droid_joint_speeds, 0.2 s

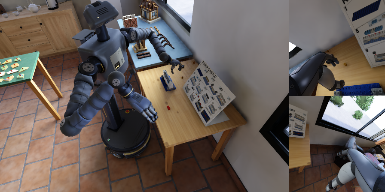R joints 63 68 -30 123 72 -99 42, 470 -317 421, 0 0 -100, 100 0 0, 96, tips 15 -12 123, 21 106 124, 4 106 125, -13 107 122, -28 104 102. L joints 8 68 -37 127 15 -94 106, 402 400 118, 5 6 -100, -55 -83 -8, 55, tips 15 -11 124, 24 -82 126, 6 -81 125, -10 -41 64, -22 -40 57. Torso joints 706. Base. Camera 738 -739 1075, -35 58 -73, 90 44 -8

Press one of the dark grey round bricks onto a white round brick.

[0.01, -0.01, 0.00, 0.00, 0.00, -0.01, 0.00, 0.00, 0.000, 0.000, 0.000, 0.000, 0.000, 0.000, 0.000, 0.000, 0.000, 0.000, 0.000, 0.000, 0.000, 0.000, 0.000, -0.27, 0.34, 0.31, -0.60, 0.45, 0.48, 0.28, 0.42, 0.000, 0.000, 0.000, 0.000, 0.000, 0.000, 0.000, 0.000, 0.000, 0.000, 0.001, 0.008, 0.003, 0.001, 0.006, 0.000, 0.000, 0.000, 0.00]
